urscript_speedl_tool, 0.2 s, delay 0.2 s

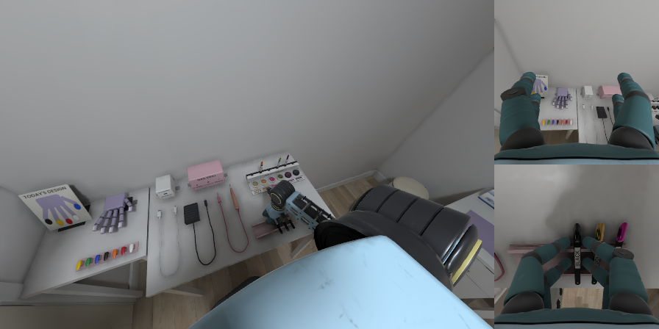R 122 715 291, 1 100 0, 94 -1 35, 16, tips 19 -16 131, 19 16 131, -19 17 132, -19 -16 131. L -474 205 77, -21 37 91, 95 -14 28, 112, tips 19 66 131, 19 -66 131, -19 -66 131, -19 66 131. Base. Head -33 50. Camera 1535, 0 76 64, 100 0 0

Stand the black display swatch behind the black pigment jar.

speedl(in_tool([0.000, 0.000, 0.000, 0.00, 0.00, 0.00]), a=5) # right
rq_move(251) # right
set_thumb([0.000, 0.010, 0.000]) # right
set_index([0.000, -0.008, 0.000]) # right
set_middle([0.000, -0.012, 0.000]) # right
set_ring([0.000, 0.008, 0.000]) # right
speedl(in_tool([0.000, 0.000, 0.000, 0.00, 0.00, 0.00]), a=5) # left
rq_move(0) # left
set_thumb([0.000, 0.000, 0.000]) # left
set_index([0.000, 0.000, 0.000]) # left
set_middle([0.000, 0.000, 0.000]) # left
set_ring([0.000, 0.000, 0.000]) # left
set_base([0.000, 0.000, 0.00])
set_head([0.00, 0.00])
